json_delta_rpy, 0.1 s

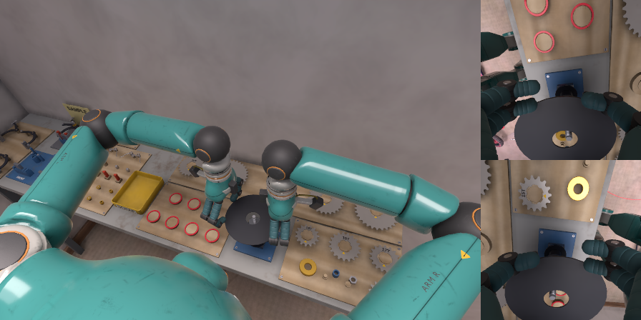R 334 -120 134, -1 -1 -100, -98 -18 1, 45, tips 0 -31 130, 12 30 131, -12 32 131. L 336 24 133, -1 1 -100, 98 -20 -2, 45, tips 0 31 129, 12 -29 130, -12 -33 131. Base. Camera 12 -206 749, 59 31 -74, 36 -93 -10

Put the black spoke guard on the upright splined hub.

{"right": {"position": {"x": 0.0, "y": 0.0, "z": -5.8}, "grip": 0.35}, "left": {"position": {"x": -0.1, "y": 0.0, "z": -5.4}, "grip": 0.35}}
